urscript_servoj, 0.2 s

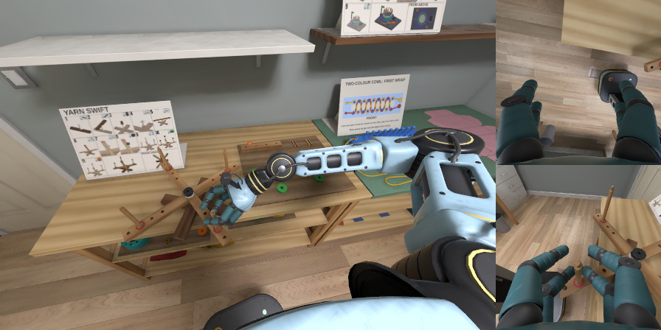R joints 87 60 -102 129 -63 29 -136, 355 -3 182, -2 84 -54, 100 2 0, 26, tips 19 -21 131, 19 21 131, -19 11 132, -19 -11 132. L joints 111 80 -92 83 -89 109 -87, 430 517 282, 0 0 -100, 0 -100 0, 112, tips 19 66 131, 19 -66 131, -19 -66 131, -19 66 131. Torso joints 689. Base. Head -19 46. Camera 129 -25 589, 65 -23 -73, -33 -94 0
servoj([1.5123, 1.0531, -1.7809, 2.2566, -1.0991, 0.5143, -2.3735]) # right
rq_move(196) # right
set_thumb([0.019, -0.021, 0.131]) # right
set_index([0.019, 0.021, 0.131]) # right
set_middle([-0.019, 0.011, 0.132]) # right
set_ring([-0.019, -0.011, 0.132]) # right
servoj([1.9456, 1.3977, -1.6103, 1.4414, -1.5487, 1.9061, -1.5244]) # left
rq_move(0) # left
set_thumb([0.019, 0.066, 0.131]) # left
set_index([0.019, -0.066, 0.131]) # left
set_middle([-0.019, -0.066, 0.131]) # left
set_ring([-0.019, 0.066, 0.131]) # left
set_torso([0.689])
set_base([0.000, 0.000, 0.0000])
set_head([-0.3379, 0.8107])

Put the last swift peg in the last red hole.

servoj([1.5134, 1.0523, -1.7825, 2.2578, -1.1024, 0.5124, -2.3694]) # right
set_base([0.000, 0.000, -0.0001])
set_head([-0.3392, 0.8110])
